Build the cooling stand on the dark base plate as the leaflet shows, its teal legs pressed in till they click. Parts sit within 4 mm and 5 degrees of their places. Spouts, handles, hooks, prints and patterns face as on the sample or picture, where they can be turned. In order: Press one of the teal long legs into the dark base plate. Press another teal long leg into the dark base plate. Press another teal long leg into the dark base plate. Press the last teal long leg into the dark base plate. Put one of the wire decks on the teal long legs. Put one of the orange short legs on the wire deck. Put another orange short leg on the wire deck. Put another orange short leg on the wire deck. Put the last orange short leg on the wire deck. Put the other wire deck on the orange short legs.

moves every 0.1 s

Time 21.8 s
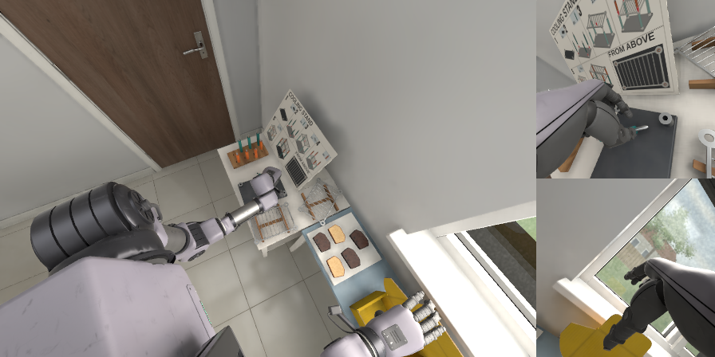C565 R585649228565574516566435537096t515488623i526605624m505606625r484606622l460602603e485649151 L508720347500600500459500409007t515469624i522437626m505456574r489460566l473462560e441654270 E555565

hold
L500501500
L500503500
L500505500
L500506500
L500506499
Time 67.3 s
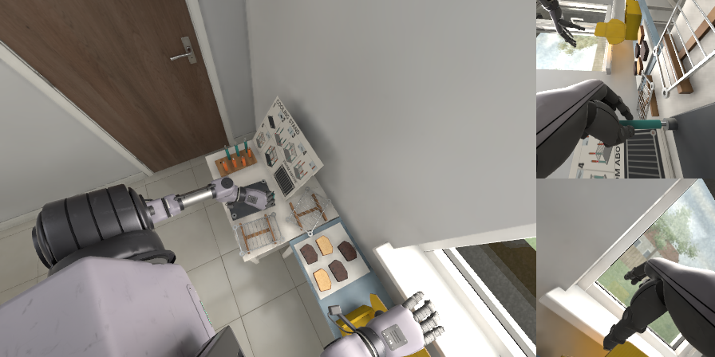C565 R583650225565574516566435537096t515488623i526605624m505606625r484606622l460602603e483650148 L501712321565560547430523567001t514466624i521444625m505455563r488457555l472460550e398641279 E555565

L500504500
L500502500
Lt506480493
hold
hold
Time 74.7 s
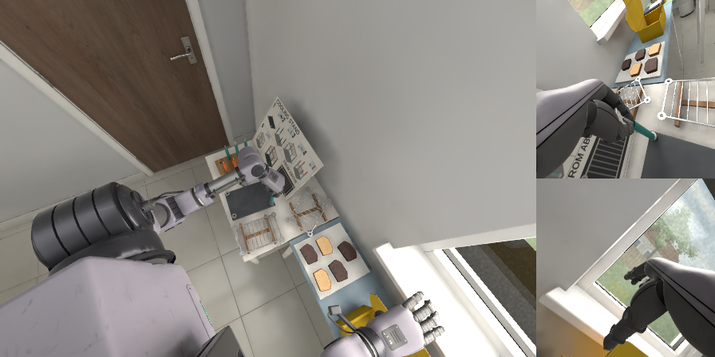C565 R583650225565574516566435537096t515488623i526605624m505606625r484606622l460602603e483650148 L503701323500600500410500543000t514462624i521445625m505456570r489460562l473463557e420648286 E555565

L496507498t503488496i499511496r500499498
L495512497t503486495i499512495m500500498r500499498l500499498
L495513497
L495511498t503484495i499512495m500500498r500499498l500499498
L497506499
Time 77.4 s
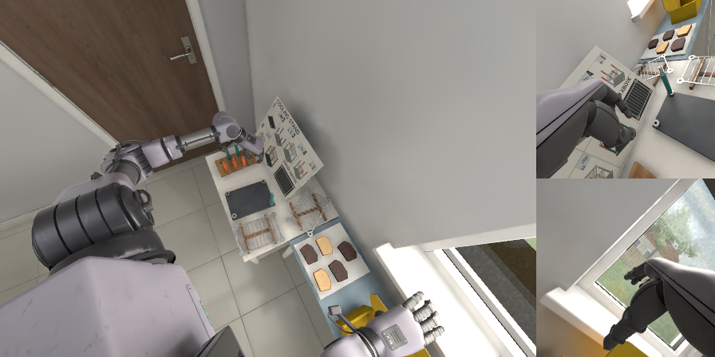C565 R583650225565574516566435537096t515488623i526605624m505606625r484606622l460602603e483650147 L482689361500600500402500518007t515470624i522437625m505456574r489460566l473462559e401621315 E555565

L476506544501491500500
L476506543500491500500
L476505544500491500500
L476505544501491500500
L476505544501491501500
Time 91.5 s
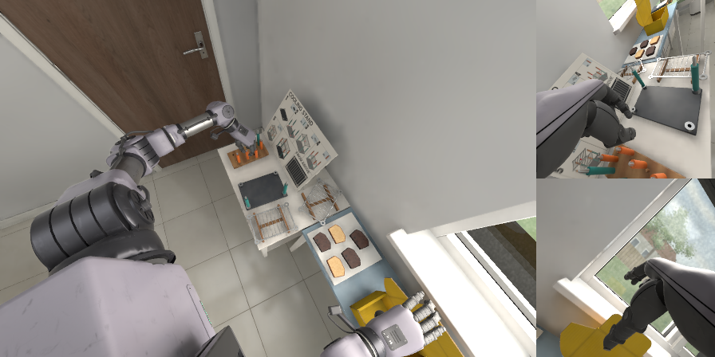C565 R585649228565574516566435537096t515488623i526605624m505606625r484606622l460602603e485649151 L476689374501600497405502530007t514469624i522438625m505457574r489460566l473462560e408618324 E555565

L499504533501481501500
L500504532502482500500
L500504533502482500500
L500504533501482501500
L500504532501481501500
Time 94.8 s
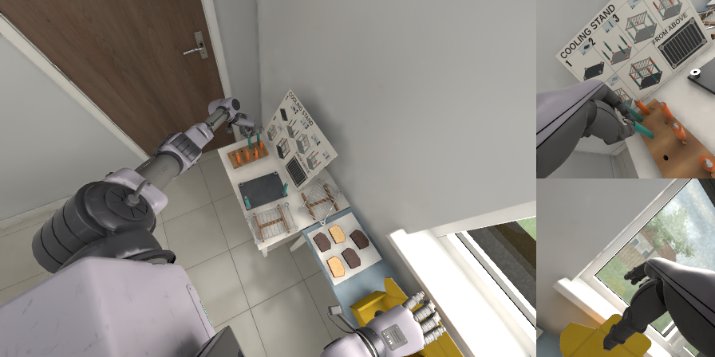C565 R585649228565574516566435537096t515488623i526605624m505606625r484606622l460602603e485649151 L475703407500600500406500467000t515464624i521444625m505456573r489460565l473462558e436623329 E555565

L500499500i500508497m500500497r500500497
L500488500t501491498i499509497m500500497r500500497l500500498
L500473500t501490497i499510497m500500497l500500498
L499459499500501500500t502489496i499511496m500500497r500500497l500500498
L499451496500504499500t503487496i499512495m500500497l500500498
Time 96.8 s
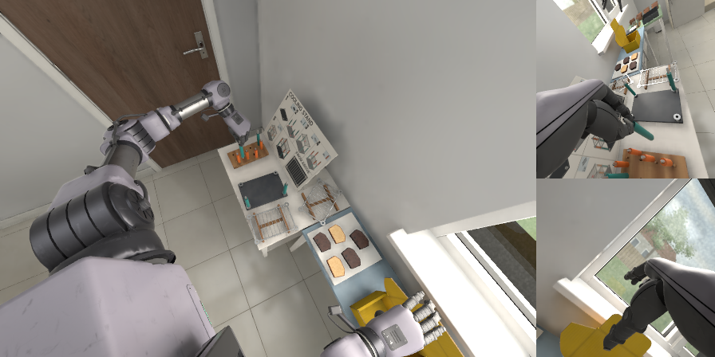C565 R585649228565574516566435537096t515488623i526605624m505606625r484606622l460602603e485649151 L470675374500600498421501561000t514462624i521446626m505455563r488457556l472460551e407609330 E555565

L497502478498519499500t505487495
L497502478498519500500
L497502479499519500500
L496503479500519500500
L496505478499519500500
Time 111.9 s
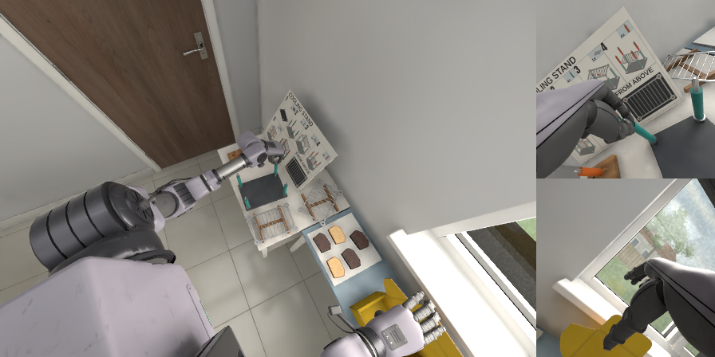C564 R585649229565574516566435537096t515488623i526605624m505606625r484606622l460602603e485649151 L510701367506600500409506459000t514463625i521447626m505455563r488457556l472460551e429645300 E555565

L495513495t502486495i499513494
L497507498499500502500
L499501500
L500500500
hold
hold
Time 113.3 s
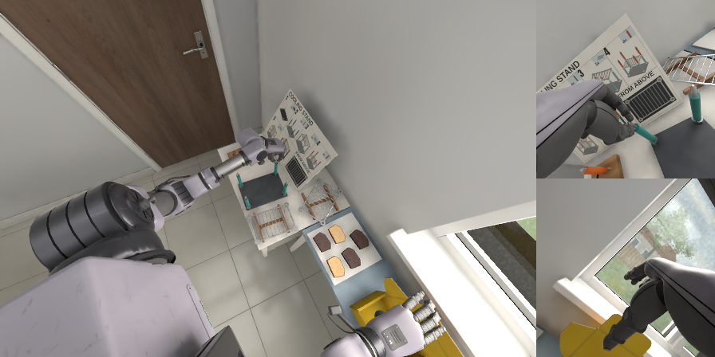C565 R585649228565574516566435537096t515488623i526605624m505606625r484606622l460602603e485649151 L510695366505600500409504459001t514465624i521444626m505455563r488457556l472460551e427644301 E555565

L493486467t501507500i501491499m500501505r500502505l500501504
L491501457500500501500t501510500i501489500m500500506r500503506l501502505
L491512454t501511500i501489500m500500506r500502507l501502506
L492517453t501512500i501489500m500500505r500500505l500501504
L491517453500500501500t500512500i501489500m500501504l500501503
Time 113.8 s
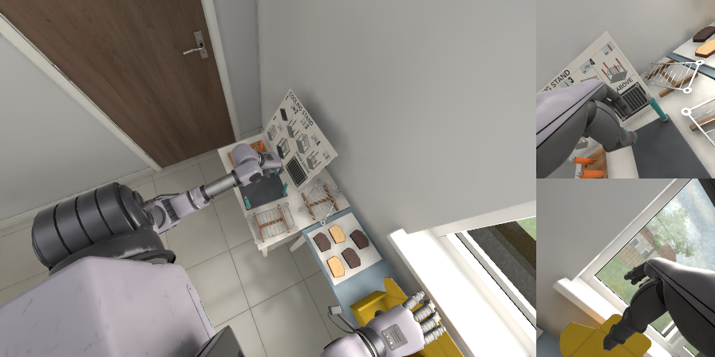C565 R585649228565574516566435537096t515488623i526605624m505606625r484606622l460602603e485649151 L506696345504600500409504459021t515478625i523430626m505455570r489460564l473462557e418648285 E555565

L491517454t500512500i501489500m500501504r500500502
L491517454t500511500i501489500l500500501
L491517454499500501500t500511500i501489500
L491516455t500511500i501489500
L491518454500500501500i501492500
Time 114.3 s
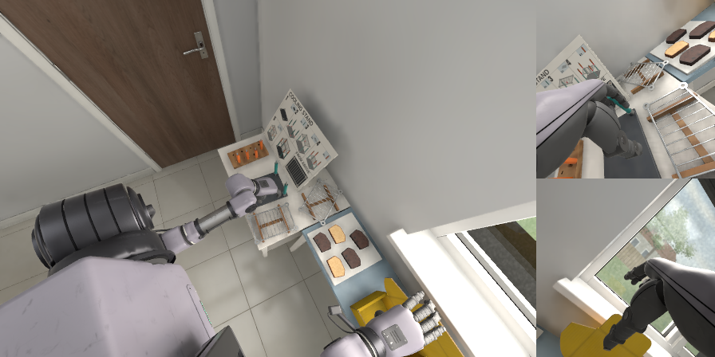C565 R585649228565574516566435537096t515488623i526605624m505606625r484606622l460602603e485649151 L500704320502600500409502458047t515496625i524412626m505456574r489460566l473462559e417650258 E555565

L492520455
L492526459500500501500
L493530466
L496529478
L498525488
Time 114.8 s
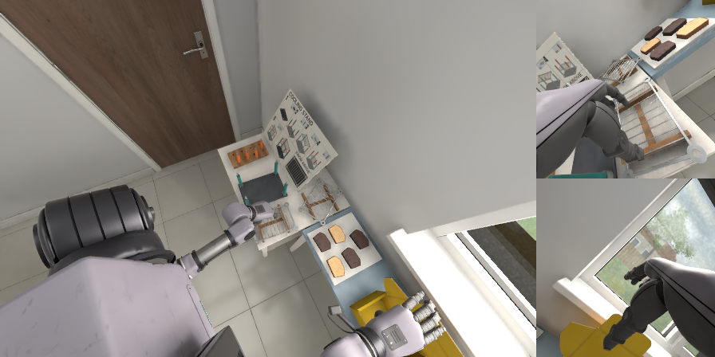C565 R585649228565574516566435537096t515488623i526605624m505606625r484606622l460602603e485649151 L497718301501600500409501458053t515500625i525407626m505456574r489460566l473462559e419647237 E555565

L499514497
hold
L500500500
hold
hold
hold
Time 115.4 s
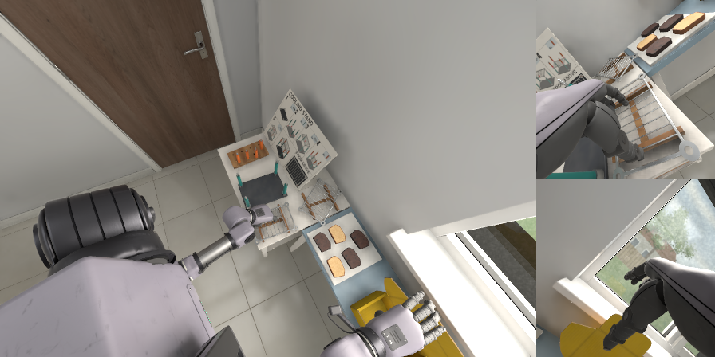C565 R585649228565574516566435537096t515488623i526605624m505606625r484606622l460602603e485649151 L496722300501600500409501458053t515500625i525407626m505456574r489460566l473462559e420647237 E555565

L500509500
L500517500
L500518500
L500513500
L500511500
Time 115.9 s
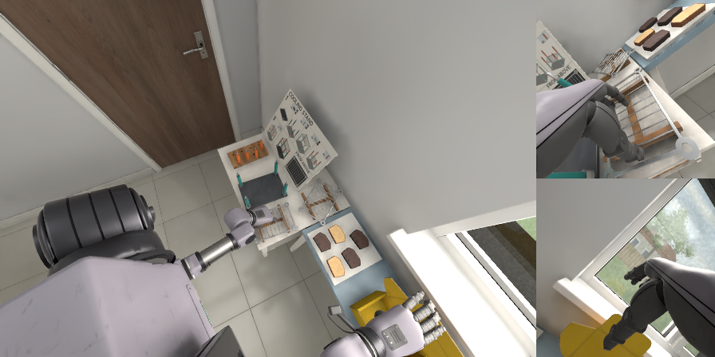C565 R585649228565574516566435537096t515488623i526605624m505606625r484606622l460602603e485649151 L496728300501600500409501458053t515500625i525408626m505456574r489460566l473462559e421648239 E555565

L500509500
L500506501
hold
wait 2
L500500499
Li500501500
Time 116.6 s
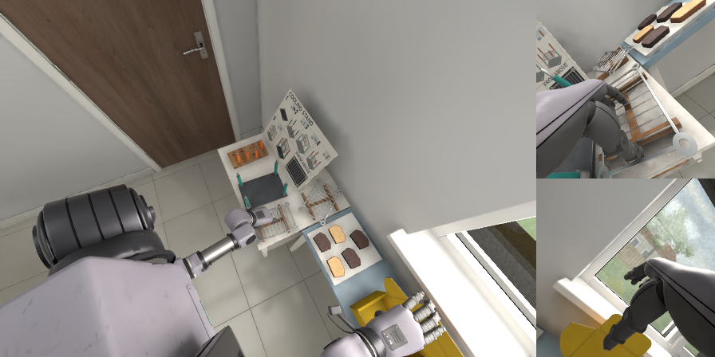C565 R585649228565574516566435537096t515488623i526605624m505606625r484606622l460602603e485649151 L496731300501600500409501458052t515499625i525408626m505456574r489460566l473462559e422648240 E555565

Lt500497500i499504500
hold
Li500499500
Lt500501500i500499500
Lt500493500i499508500m500500499r500500499
Lt501485500i499517499m500500497r500500497l500500497
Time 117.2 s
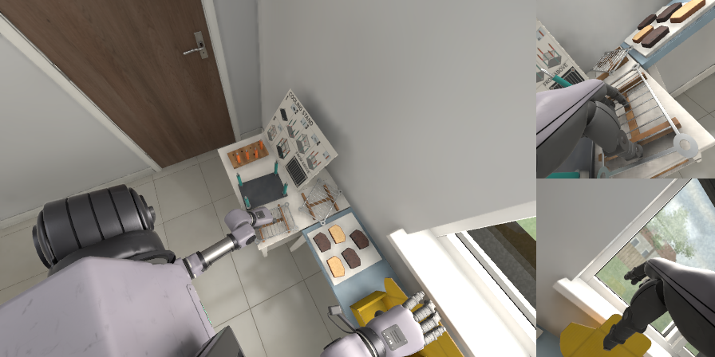C565 R585649228565574516566435537096t515488623i526605624m505606625r484606622l460602603e485649151 L496731300501600500409501458046t515496625i524413626m505456574r489460565l473462559e422648240 E555565

Lt501478499i498522498
L500497501m500500497r500500497
L501486501t502477498i498522498m500500497r500500497l500500498
L500473500m500500497l500500498
L500459500m500500497r500500497l500500498
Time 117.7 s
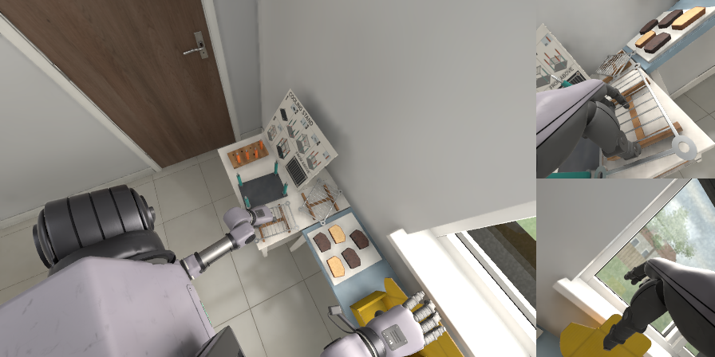C565 R585649228565574516566435537096t515488623i526605624m505606625r484606622l460602603e485649151 L496723300501600500409501458043t513493624i524415625m505456569r489460561l473462555e421648238 E555565

L500450500t504478499m500500497l500499498
L500445501m500500497r500499497l500499498
L499446503
L497449512m500500497r500499498l500499498
L494454523500499499500
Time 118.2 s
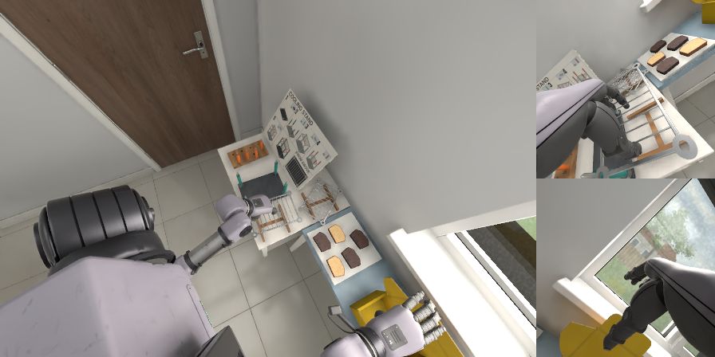C565 R585649228565574516566435537096t515488623i526605624m505606625r484606622l460602603e485649151 L495695303501600500409501458043t514494624i524415625m505456564r488459557l472461552e418645235 E555565

L490465537
L486477546500499499500m500499499r500498499l500499499
L485488552500498499500
L484495551500498499500
L485500550501498498500
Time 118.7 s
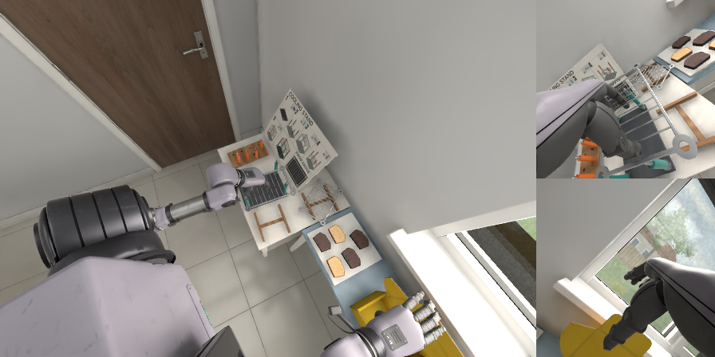C565 R585649228565575516566435537096t515488623i526605624m505606625r484606622l460602603e485649151 L488687328503600500410503456043t514494624i524415625m505455563r488457556l472460551e396639274 E555565

L486504548
L489511537501499499500
L493514522501499499500
L497511508
hold
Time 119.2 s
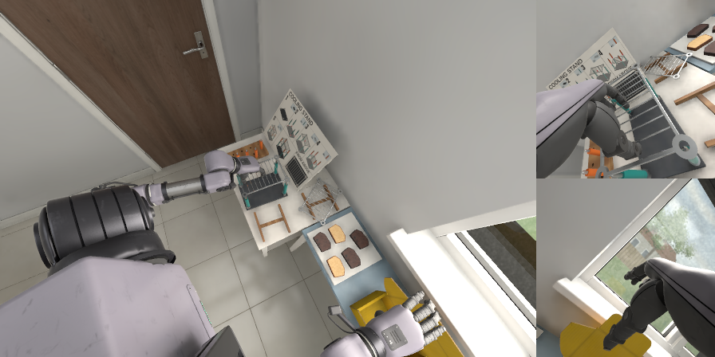C565 R585649228565574516566435537096t515488623i526605624m505606625r484606622l460602603e485649151 L484692341504600501411504454043t514494624i524415625m505455563r488457556l472460551e390630291 E555565

hold
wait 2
L500500500
hold
L500501500
hold
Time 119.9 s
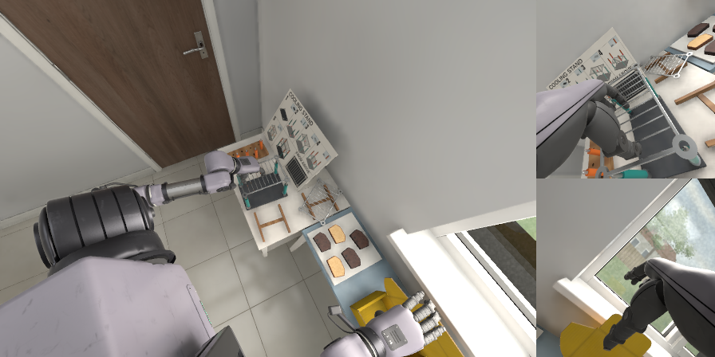C565 R585649228565574516566435537096t515488623i526605624m505606625r484606622l460602603e485649151 L484692341504600502411505454043t514494624i524415625m505455563r488457556l472460551e390630290 E555565

hold
hold
L501505501500500501500
L502511501500501503500
L502509500
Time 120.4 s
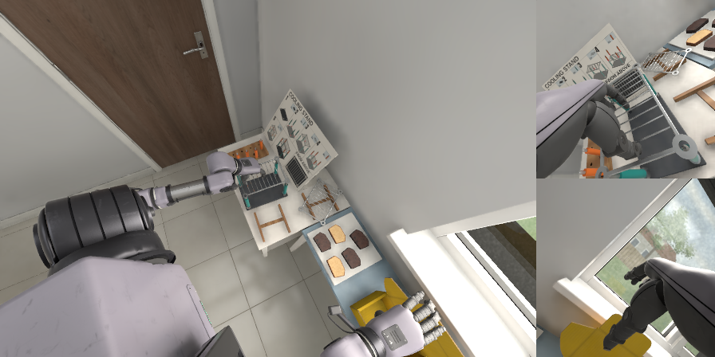C565 R585649228565574516566435537096t515488623i526605624m505606625r484606622l460602603e485649151 L484695342502600502411502455043t514494624i524415625m505455563r488457556l472460551e393633289 E555565

hold
hold
hold
L500500500
L499501501499500500500
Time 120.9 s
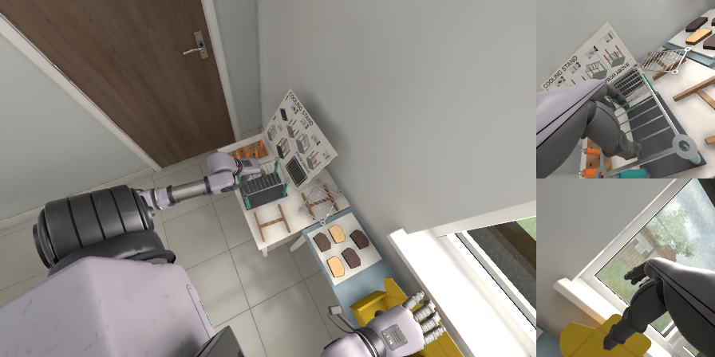C565 R585649228565574516566435537096t515488623i526605624m505606625r484606622l460602603e485649151 L484696342501600501411502455043t514494624i524415625m505455563r488457556l472460551e394634288 E555565

L498502502498500500500
L499503502
L500504500
L500505499
L500505500
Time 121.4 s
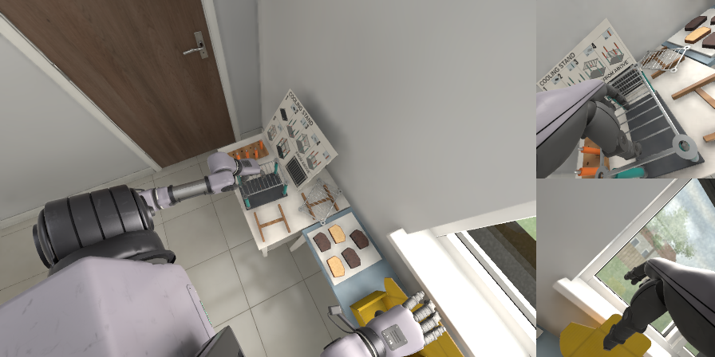C565 R585649228565574516566435537096t515488623i526605624m505606625r484606622l460602603e485649151 L484698342501600500411501455043t514494624i524415625m505455563r488457556l472460551e394634288 E555565

L500505501
L501505500
L500505500
L500504500
L500504501
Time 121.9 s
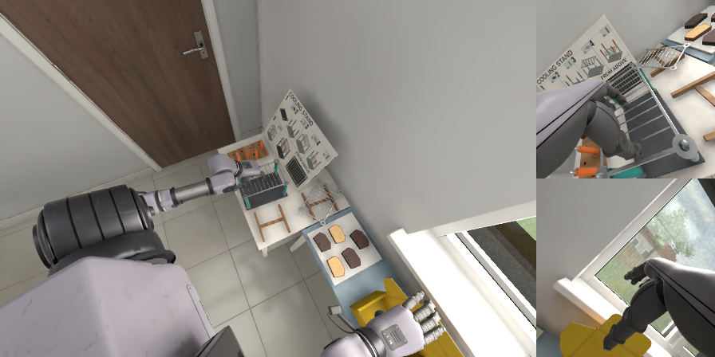C565 R585649228565574516566435537096t515488623i526605624m505606625r484606622l460602603e485649151 L484701342501600500411501455043t514494624i524415625m505455563r488457556l472460551e396636287 E555565

L500505500
L500505500
L500505500
L500505500
L500504500
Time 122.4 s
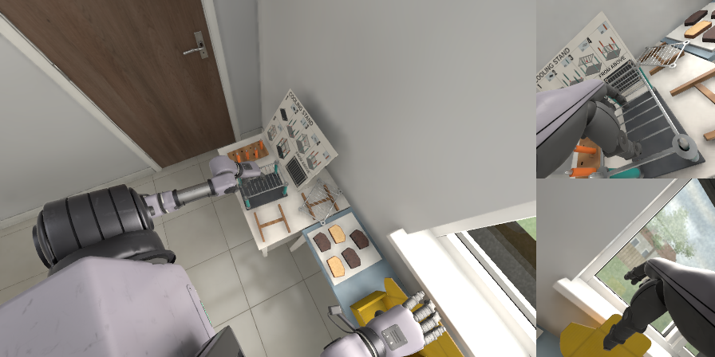C565 R585649228565574516566435537096t515488623i526605624m505606625r484606622l460602603e485649151 L484704342501600500411501455043t514494624i524415625m505455563r488457556l472460551e397638285 E555565

L500502500
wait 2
L500501500t502489500i499511500
Lt500501500i500500501
Li500499500
L500499501
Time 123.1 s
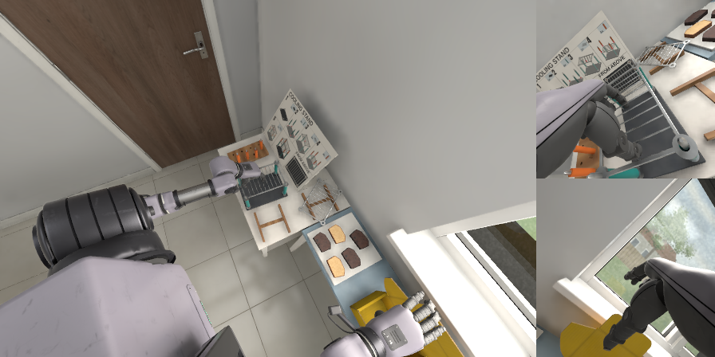C565 R585649228565574516566435537096t515488623i526605624m505606625r484606622l460602603e485649151 L484704342501600500411501455046t514496624i524413626m505455563r488457556l472460551e398638285 E555565

L500498501t500500501i500500499
L500497501500501500500t500501500i500499500
L500496500500502500500t500504500i500496500m500500501
L500495501500502501500t501506499i501493500m500501505r500502505l500501504
L500494501t501506500i501493500m500502507r500501505l501503505
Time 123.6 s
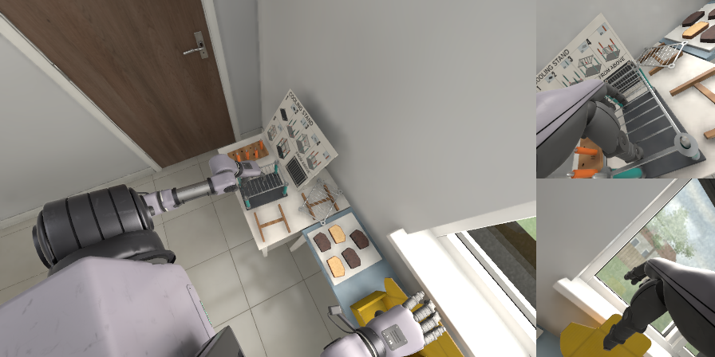C565 R585649228565574516566435537096t515488623i526605624m505606625r484606622l460602603e485649151 L484702342501600500410500457053t515500624i525408626m505456566r488458558l472461553e397637286 E555565

L501493500t501502500i501494500m500501507r500501505l501502506
L500490500t500502500m500500506r500501505l500501505
L500487500r500501505
L500483500t500501500i500498500m500500503r500501504l500500502
L500482499t500495501i500505501m500500501
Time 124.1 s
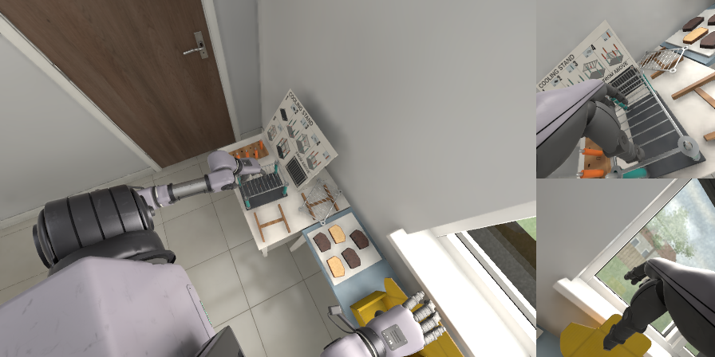C565 R585649228565574516566435537096t515488623i526605624m505606625r484606622l460602603e485649151 L484696342501600500410501457056t515502625i525403626m505457574r489460566l473462559e394634290 E555565

L500488500t500487501i499514501m500500498r500500498l500500498
L500496500t500500499i500502500m500500501r500500501l500500501
Lt500497500i500503500m500500501r500501500l500500501
Lt500507499i501494499r500500501
L499501502500501500500t500500499i500498499
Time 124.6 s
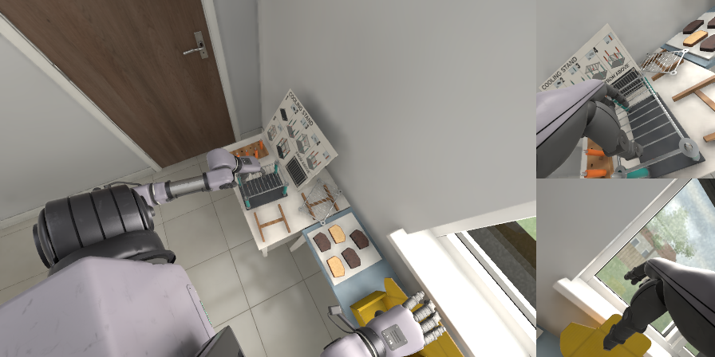C565 R585649228565574516566435537096t515488623i526605624m505606625r484606622l460602603e485649151 L484694342501600500410500457049t515498625i525409626m505457574r489460566l473462560e392631292 E555565

L495502509500505500500t500497499i500501499
L490503518500510500500t500491500i499507500
L486504527500514500500t500490500i499509500
L484505531500516500500t500489500i499510500
L483505534500518500500t500489500i499511500
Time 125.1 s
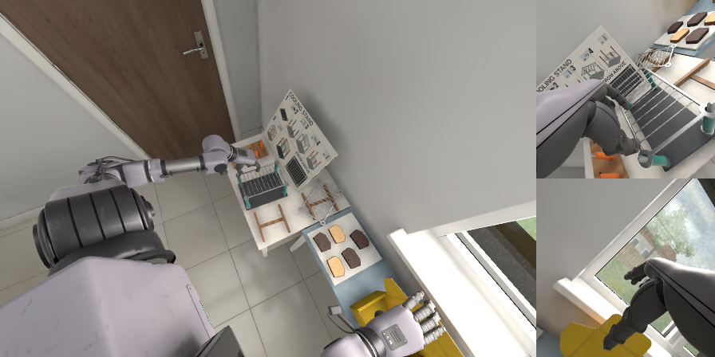C565 R585649228565574516566435537096t515488623i526605624m505606625r484606622l460602603e485649151 L478696354500600500402500478032t515485624i524419626m505457574r489460566l473462560e390621306 E555565

L483505534500518500500t500491500i499511500
L483505533500517500500t500493500i499511500
L483505532500517500500t500493500i499511500
L484505532500518500500t500492500i500505500
L484505532500518500500t500496500i500505500
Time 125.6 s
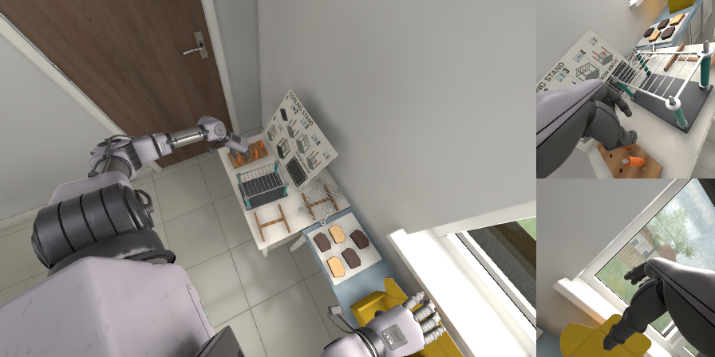C565 R585649228565574516566435537096t515488623i526605624m505606625r484606622l460602603e485649151 L468699372500600500401500511012t515473624i522434626m505457574r489460566l473462560e398615319 E555565

L484506532500518501500t500497500i500503500
L484508530500517501500t500499500
L487511524500514501500t500492498i499509497m500500499r500500499l500500499
L491512516500510501500t500498500i500501500m500499500r500500501l500501500
L495509508t501496499i500504499m500500499r500501500l500500499
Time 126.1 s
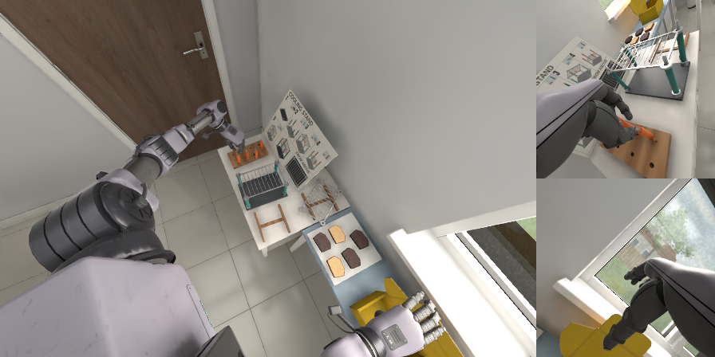C565 R585649228565574516566435537096t515488623i526605624m505606625r484606622l460602603e485649151 L462703385501600499406501535005t515468624i522440625m505456574r489460566l473463559e419622326 E555565

L498504502501502501500t501491497i499509497m500500497r500500498l500500498
Lt500501501i500497501m500500501r500500501l500499500
L500501500r500500501l500500501
Lm500500502
hold
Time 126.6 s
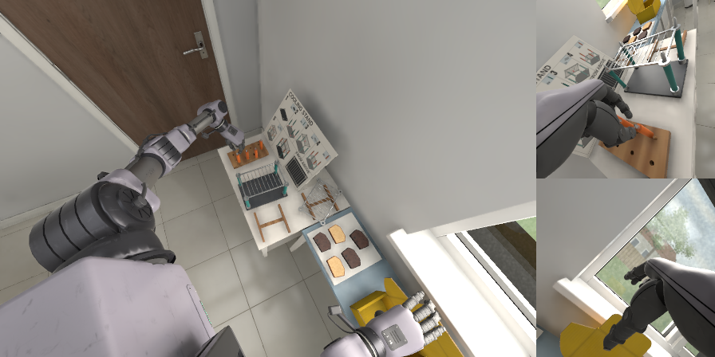C565 R585649228565574516566435537096t515488623i526605624m505606625r484606622l460602603e485649151 L462704385500600500407500536007t515469625i522438626m505456574r489460566l473462559e421622326 E555565

L500501500t500501500
L500505500
L500510500
L500512500
L500511500
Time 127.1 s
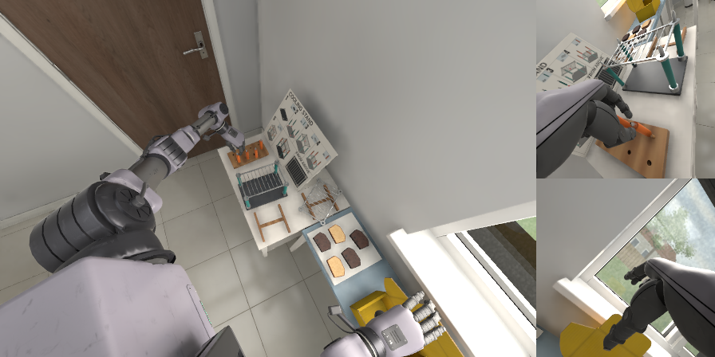C565 R585649228565574516566435537096t515488623i526605624m505606625r484606622l460602603e485649151 L462708385500600500407500536007t515469624i522437626m505456574r489460566l473463559e425623327 E555565

L500507500
hold
hold
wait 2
Lt500498500i500503500
L500501500t500495500i500506500
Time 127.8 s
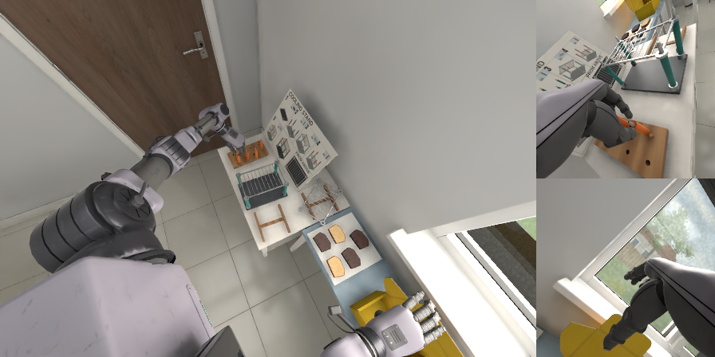C565 R585649228565574516566435537096t515488623i526605624m505606625r484606622l460602603e485649151 L462709385500600500407499536006t515469624i522439626m505456574r489460566l473463559e427624327 E555565

Lt500495500i500506500
Lt500495500i500507500
Lt500495500i500507500
Lt500495500i499507499
Lt501496498i500505497
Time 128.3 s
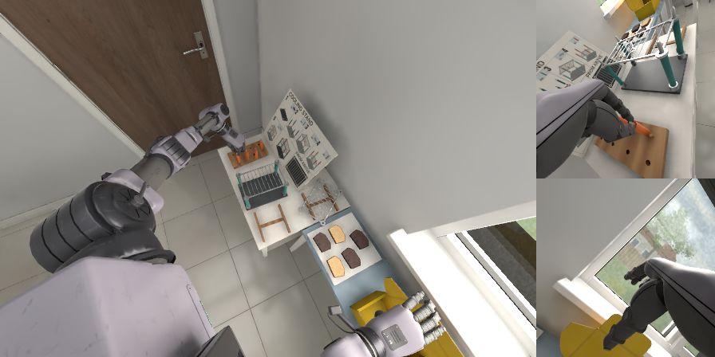C565 R585649228565574516566435537096t515488623i526605624m505606625r484606622l460602603e485649151 L462709385500600500407500536000t515464625i521446627m505456574r489460566l473463559e427624327 E555565

L499499500t501491497i499509496m500500497r500500497l500500498
L499488503504505501500t502489496i499510495
L499475506508511501500m500500497r500500497l500500497
L501471503509513501500i499511496m500500497r500500497
L504473497508513502500t503490497m500500497r500500497l500500498
